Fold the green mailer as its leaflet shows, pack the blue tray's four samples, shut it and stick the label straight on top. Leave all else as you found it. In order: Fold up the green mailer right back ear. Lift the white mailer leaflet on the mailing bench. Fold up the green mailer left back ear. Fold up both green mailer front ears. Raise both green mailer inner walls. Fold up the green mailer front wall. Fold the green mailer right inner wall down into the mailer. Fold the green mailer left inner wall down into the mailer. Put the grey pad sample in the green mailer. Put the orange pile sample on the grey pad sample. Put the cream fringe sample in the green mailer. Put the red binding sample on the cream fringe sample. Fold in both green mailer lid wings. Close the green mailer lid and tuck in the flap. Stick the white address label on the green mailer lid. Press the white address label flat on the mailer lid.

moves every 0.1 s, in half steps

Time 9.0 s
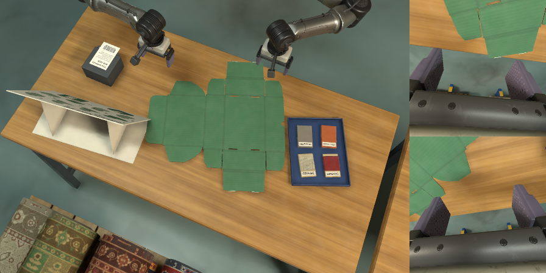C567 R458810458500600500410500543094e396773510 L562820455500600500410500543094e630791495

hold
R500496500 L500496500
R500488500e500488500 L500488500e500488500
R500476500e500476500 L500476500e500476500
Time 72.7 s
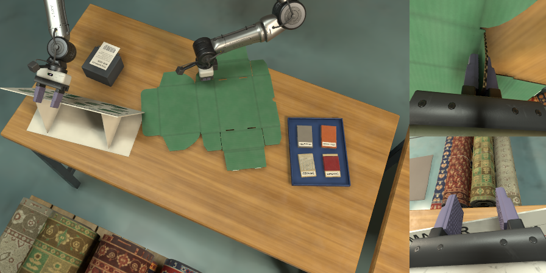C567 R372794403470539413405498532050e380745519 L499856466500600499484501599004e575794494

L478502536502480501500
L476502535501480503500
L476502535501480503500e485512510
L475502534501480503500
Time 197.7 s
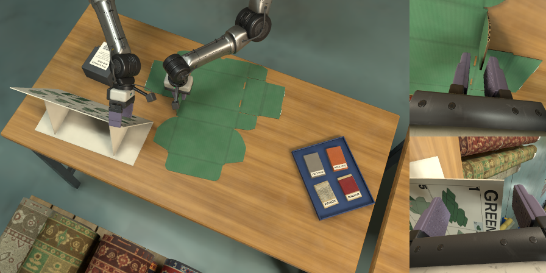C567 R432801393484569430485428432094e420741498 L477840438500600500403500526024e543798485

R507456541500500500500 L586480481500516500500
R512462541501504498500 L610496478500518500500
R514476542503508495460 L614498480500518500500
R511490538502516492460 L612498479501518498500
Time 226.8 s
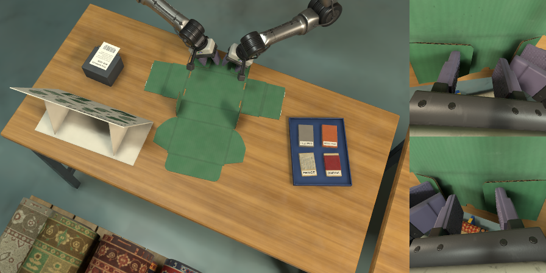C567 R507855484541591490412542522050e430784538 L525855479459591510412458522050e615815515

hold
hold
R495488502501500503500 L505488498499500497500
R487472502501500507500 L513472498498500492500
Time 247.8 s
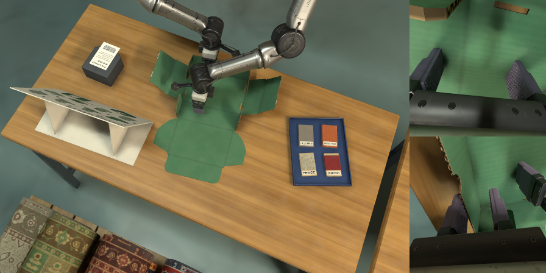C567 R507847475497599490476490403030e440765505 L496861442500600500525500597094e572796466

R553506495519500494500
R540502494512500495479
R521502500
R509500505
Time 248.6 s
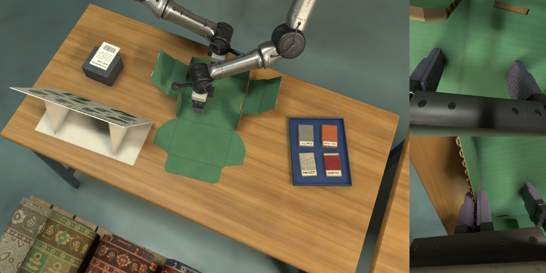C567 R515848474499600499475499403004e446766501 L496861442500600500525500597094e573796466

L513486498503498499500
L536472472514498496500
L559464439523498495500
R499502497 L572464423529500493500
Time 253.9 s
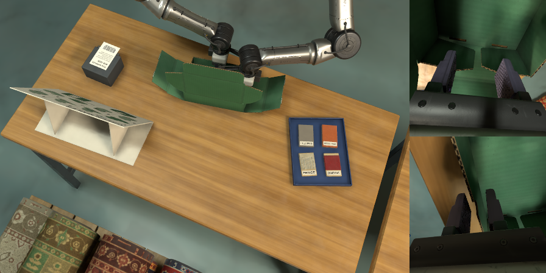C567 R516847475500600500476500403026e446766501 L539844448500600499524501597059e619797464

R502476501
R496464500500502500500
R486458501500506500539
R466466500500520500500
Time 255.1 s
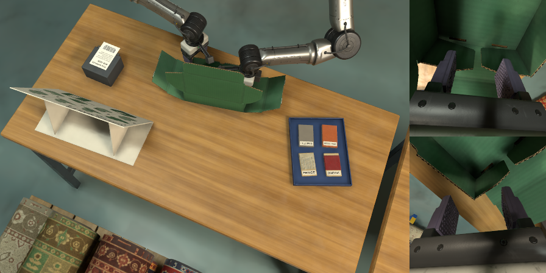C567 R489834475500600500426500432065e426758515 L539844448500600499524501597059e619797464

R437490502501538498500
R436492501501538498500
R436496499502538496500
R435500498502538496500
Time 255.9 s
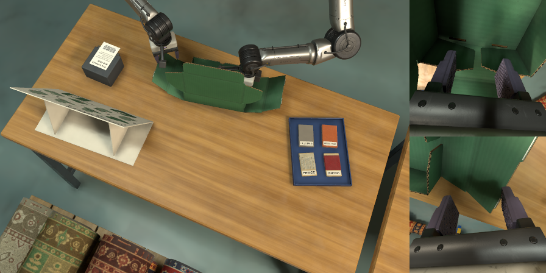C567 R462833474507600500402507481065e413755533 L539844448500600499524501597059e619797464

R429502496501538494500e481488535
R430504498501538494500
R432502495499538493500
R436504497501536494500
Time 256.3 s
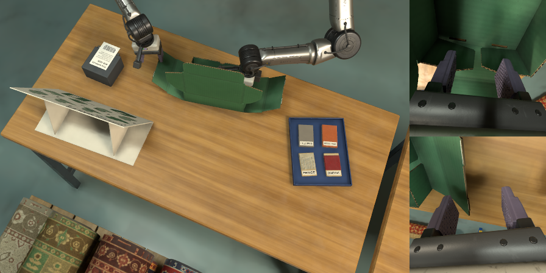C567 R448833473512599498401512509065e410753540 L539844448500600499524501597059e619797464

R440514497501534494500
R462536498499522493500
R482558499499510493500
R499556502500502496500
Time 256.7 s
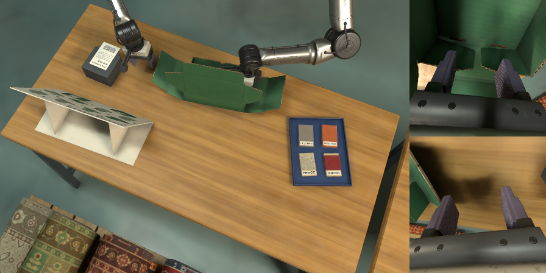C567 R441842473516599497404517522065e410756543 L539844448501600499524501597059e619797464

R502540501499502497500
R502520501
hold
hold
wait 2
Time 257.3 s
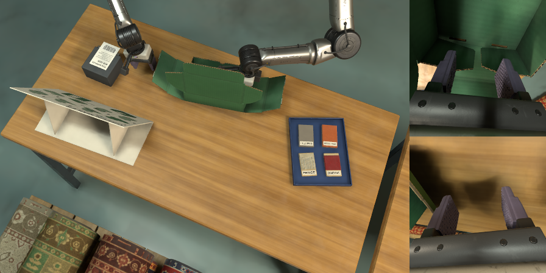C567 R441846473517598496404517522065e411759542 L539844448501600499524501597059e619797464

R508498498
R518492496
R533486493499498497500
R542484489498498495500e503496486
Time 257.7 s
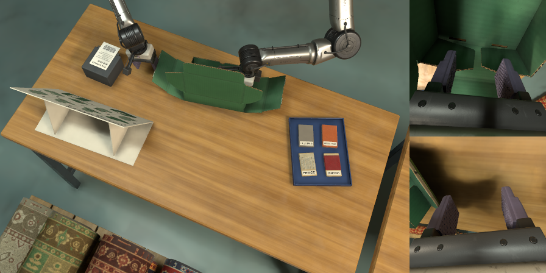C567 R445844472518598496404518522064e412759541 L539844448500600499524501597059e619797464

R552484488498500492500e506498481 L501516503502500501500
R558486486498500492500
R562484486499500490500
R564482487498500487500
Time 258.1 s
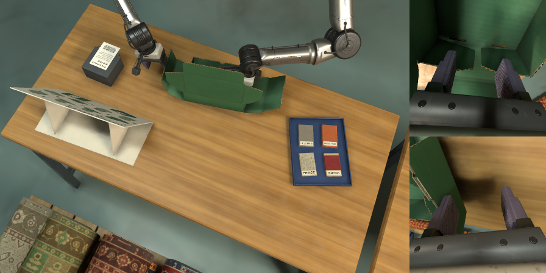C567 R455840469523597495405524522064e413759538 L539844448500600499524501597059e619797464

R569484486497500485500
R571490487496500482500
R568498485496500482500
R567508486494500481494
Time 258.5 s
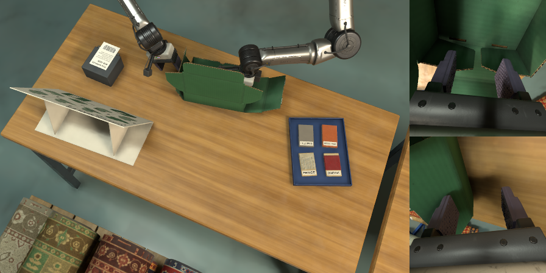C567 R469838466535593492409536521065e416763535 L539844448500600499524501597059e619797464

R563516489497500485500e521524482
R556522490499500490488e522520476
R546522491501500503500
R541520493502500513484
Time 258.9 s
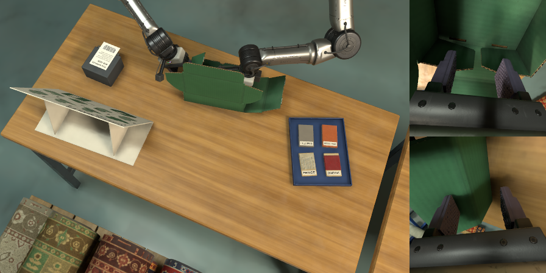C567 R481841463541591491412542520057e420767530 L539844448500600499524501597059e619797464

R534518496505500523500
R527516497508500532500
R524514497508500536500
R519516499509500537494
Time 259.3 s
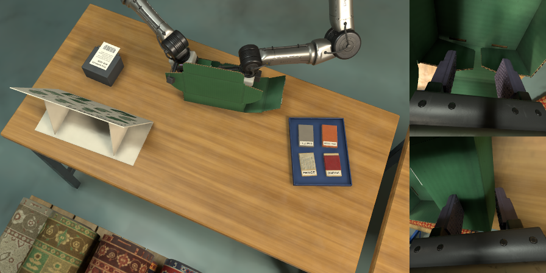C567 R487844462523597495405523522049e426767521 L539844448500600499524501597059e619797464

R511522501509500537500
R505528503509500534497
R500532504505500523500
R500536504
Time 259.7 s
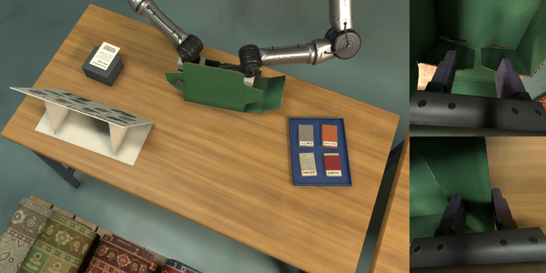C567 R488848462501600500403501522040e433769514 L539844448500600499524501597059e619797464

R497538505
R495538504
R495530504e507508499
R494518503500500500461
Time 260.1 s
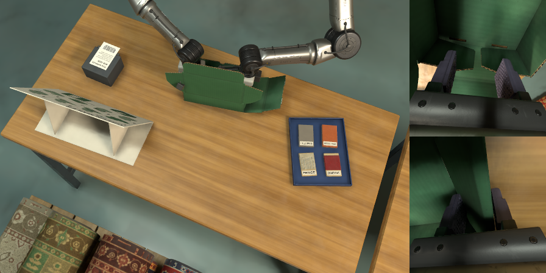C567 R488855462500600500403500522040e436772514 L539844448500600499524501597059e619797464

R491510504
R488504505
R489500503
R489496503499500497500
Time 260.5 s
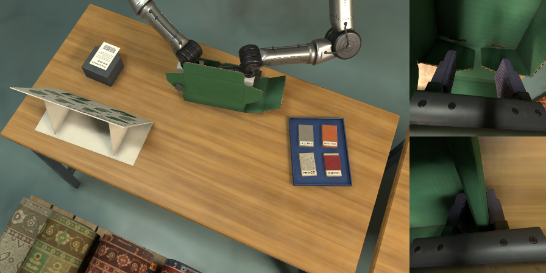C567 R486856463501600500403501522026e435772514 L539844448500600499524501597059e619797464

R489496503498500495500
R489498503498500492500
R491498504497500489500
R491500504498500492500
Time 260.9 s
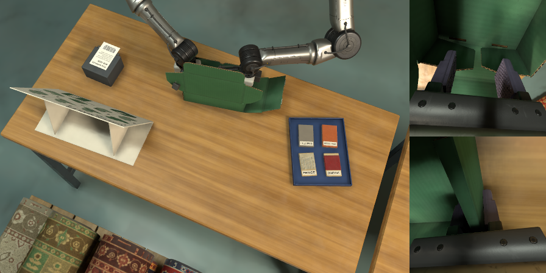C567 R485855463508600498403508522016e432771517 L539844448500600499524501597059e619797464

R494500503500500500500
R495502502501500510500
R494500503503500515500
R494502503503500515500
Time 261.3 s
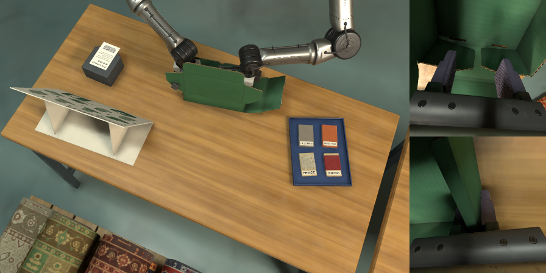C567 R484855463504600499403504522011e433771517 L539844448500600499524501597059e619797464

R495500502
hold
hold
R497500501500500500497 L501504503
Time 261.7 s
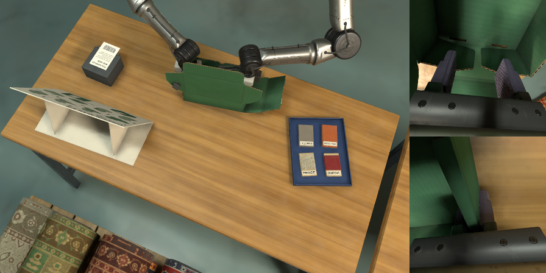C567 R484856463500600500403500522009e434771515 L539844448500600499524501597059e619797464

L504492502503498499506
L511482501502490501500
L519476499500482500500
R503502499500500500507 L530480498500472500500
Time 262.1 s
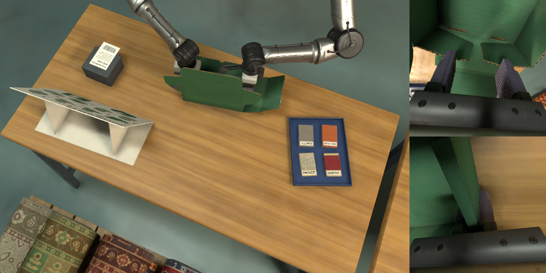C567 R483856463500600500403500522009e433771516 L542840448500600500516500599060e621796464

R503508499 L539488496500466500500
R502514501 L542492498500462500500
R502518501 L542492498500462500500
R502522501 L543494496500462500500
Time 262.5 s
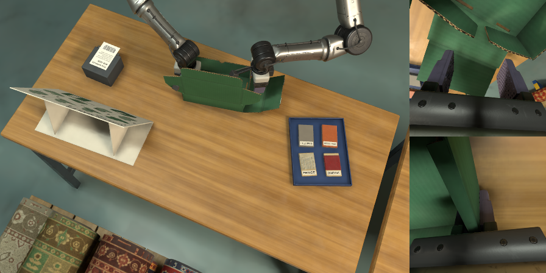C567 R484857463500600500403500522009e434772515 L550838448500600500489500599065e629796468

R503522504 L543494496500462500500
R503522504 L543494496502462501500
R503524504500500500507 L543496496502462501500
R503526504 L542498494502462501500
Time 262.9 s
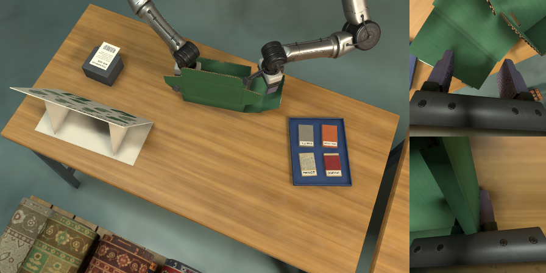C567 R484859463500600500403500522010e435773515 L559837447499600501462499593065e636795472

R503528504 L541498493504462502500
R503530504 L542500491503462504500
L543500492503462504500
R503530504 L542502489503462504500
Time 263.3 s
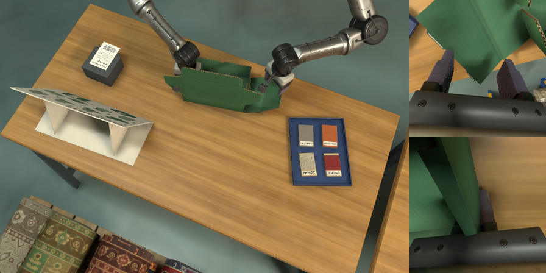C567 R484859463500600500403500522010e435773515 L567837445496600502438496579065e643794476

L541500488504462505500
R503528504 L542500489505464503500
R503524504 L542500489504462502500
R502516505 L542502489503462504500
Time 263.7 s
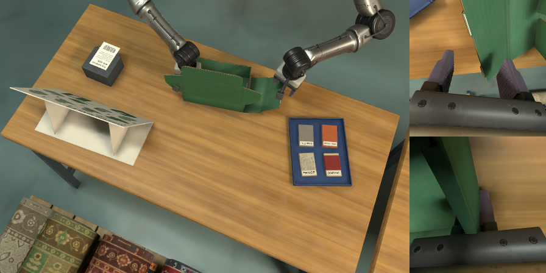C567 R484859463500600499403500522010e435773516 L575837442493600503419492559065e649793481

R502510505 L540502490504462505500
R503506504 L540502490504464505500
R503504504e503496495 L540502490503464504500
R503504504 L539506492503464504500
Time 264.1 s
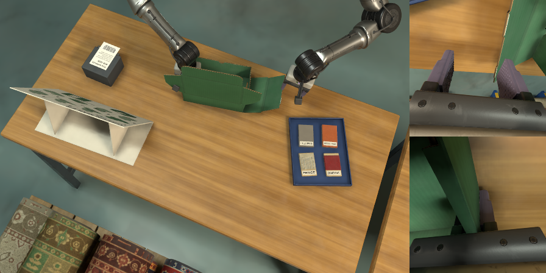C567 R484858463500600500403500522010e435773515 L583838440488599503407488535065e655791486

R503504504 L534514491504468505500
L522538494503478506500
L508556498502490505500
L499556502
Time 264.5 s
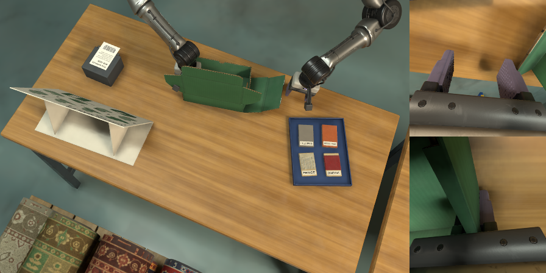C567 R484858463500600500403500522009e435772515 L587846439484599504404484522065e656792490

L499540502501500503500
L500520500
hold
hold
hold
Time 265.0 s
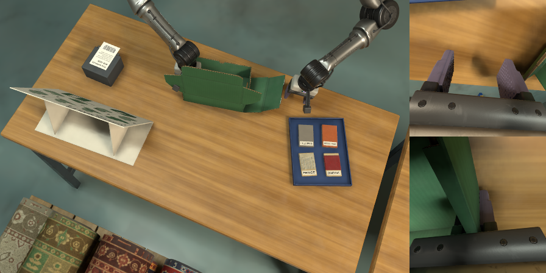C567 R484858463500600500403500522009e435772515 L587850439483598504404483522065e655793492

L492498502
L484492505
L468486508501500503500
L458480509
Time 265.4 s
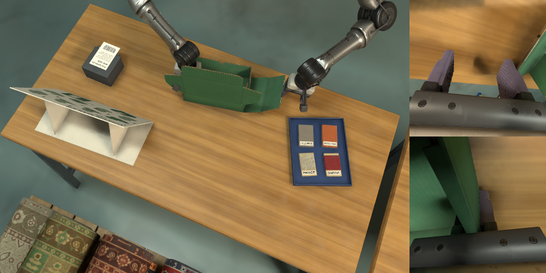C567 R484858463500600500403500522009e435772515 L582848440482598504404482522064e653794491

L453476511501500503500
L450476512500500504500
L449476513501500507500
L444476515502500508500
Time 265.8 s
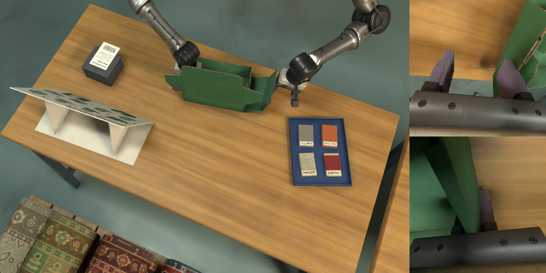C567 R484858463500600500403500522009e435772515 L572842442478597504405478522065e648797490

L439478515503500511500
L437480516504500514500
L434486516505500516500
L436490517505500516500
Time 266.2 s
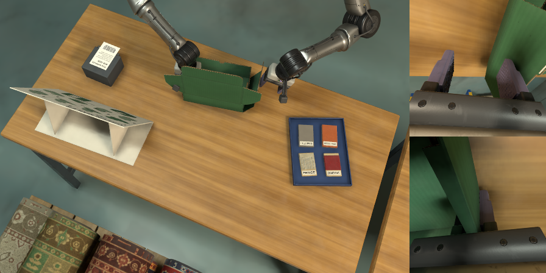C567 R484858463500600500403500522009e435772515 L559838445469595507408468521065e641801489

L436502517504500518500
L436512517504500518493
L442518514504500514500
L449522513502500505488
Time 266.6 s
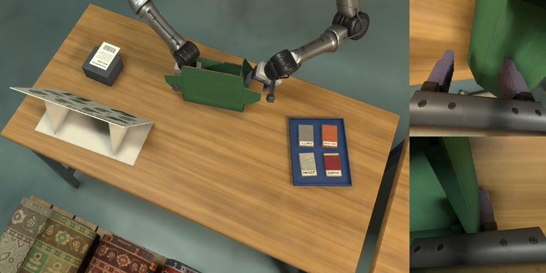C567 R484858463500600500403500522009e435772515 L547840448458590510412457520065e633806491

L458522511498500495500
L462520511497500485487
L470518509494500474500
L475514509492500468500
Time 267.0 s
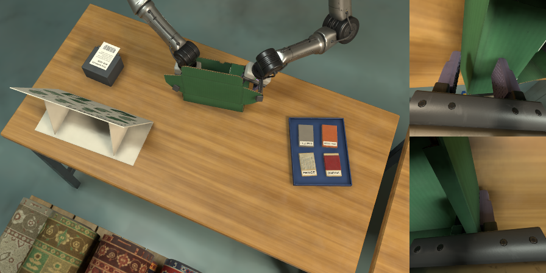C567 R484858463500600500403500522009e435772515 L539843449470595507407469521048e624808489

L480514507491500466500
L485516506492500464494
L493522505492500464500
L497528505493500467497
